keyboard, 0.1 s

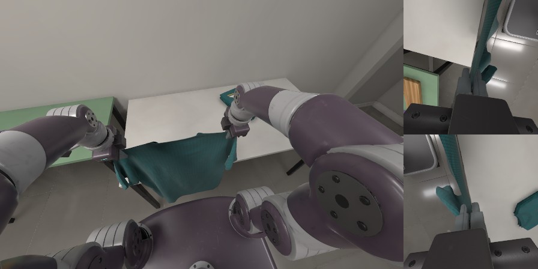R 106 439 344, -6 97 23, -21 -24 95, 6. L -276 438 255, -5 97 23, 22 23 -95, 7. Base. Camera 1640, 0 79 61, 100 0 0

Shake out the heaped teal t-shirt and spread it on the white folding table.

R> f8 x2 L> f8 x2
